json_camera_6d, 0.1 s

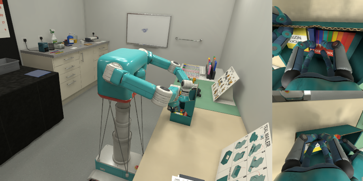R 279 152 1318, 7 73 68, 92 -31 23, 2, tips 0 -9 122, 9 0 123, 0 7 123, -7 0 122. L 356 160 1356, -15 97 20, -38 -24 89, 29, tips 0 20 123, 17 0 123, 0 -22 124, -21 0 123. Base. Camera 1511, 5 -91 -41
{"right": {"position": [0.279, 0.152, 1.318], "rotation": [-0.374, -0.612, 0.697, 0.925, -0.306, 0.227], "gripper": 0.002, "thumb": [0.000, -0.009, 0.122], "index": [0.009, 0.000, 0.123], "middle": [0.000, 0.007, 0.123], "ring": [-0.007, 0.000, 0.122]}, "left": {"position": [0.356, 0.160, 1.356], "rotation": [-0.913, -0.054, -0.405, -0.381, -0.243, 0.892], "gripper": 0.029, "thumb": [0.000, 0.020, 0.123], "index": [0.017, 0.000, 0.123], "middle": [0.000, -0.022, 0.124], "ring": [-0.021, 0.000, 0.123]}, "base": [0.000, 0.000, 0.000]}

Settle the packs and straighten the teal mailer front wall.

{"right": {"position": [0.279, 0.151, 1.317], "rotation": [-0.373, -0.612, 0.697, 0.925, -0.306, 0.226], "gripper": 0.000, "thumb": [0.000, -0.001, 0.118], "index": [-0.006, 0.001, 0.114], "middle": [0.000, -0.010, 0.112], "ring": [0.008, 0.001, 0.113]}, "left": {"position": [0.363, 0.149, 1.362], "rotation": [-0.924, 0.032, -0.382, -0.370, -0.330, 0.868], "gripper": 0.027, "thumb": [0.000, 0.020, 0.124], "index": [0.020, 0.000, 0.123], "middle": [0.000, -0.021, 0.123], "ring": [-0.021, 0.000, 0.123]}, "base": [0.000, 0.000, 0.000]}
